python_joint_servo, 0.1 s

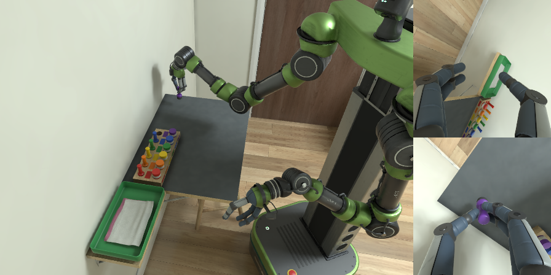R joints 52 36 82 -12 -80 -163, 460 -738 110, 0 1 -100, -33 95 0, 6, tips 0 -13 145, 12 8 146, -12 12 147. L joints -28 -17 139 -41 -46 -146, 499 109 162, 71 0 -71, 71 0 71, 60, tips 0 39 145, 12 -38 146, -12 -38 147. Torso joints 506. Base. Camera 764 595 1045, -24 -68 -69, -95 33 0
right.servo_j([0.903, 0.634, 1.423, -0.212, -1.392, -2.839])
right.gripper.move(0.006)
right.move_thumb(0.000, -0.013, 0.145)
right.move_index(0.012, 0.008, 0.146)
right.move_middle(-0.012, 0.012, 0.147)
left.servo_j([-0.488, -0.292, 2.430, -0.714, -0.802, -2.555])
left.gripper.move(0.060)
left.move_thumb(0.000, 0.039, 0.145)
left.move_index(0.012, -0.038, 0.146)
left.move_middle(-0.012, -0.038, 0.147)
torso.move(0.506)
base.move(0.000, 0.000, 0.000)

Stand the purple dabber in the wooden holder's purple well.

right.servo_j([0.824, 0.612, 1.472, -0.217, -1.431, -2.828])
right.gripper.move(0.000)
right.move_thumb(0.000, -0.008, 0.142)
right.move_index(0.012, 0.004, 0.145)
right.move_middle(-0.012, 0.007, 0.145)
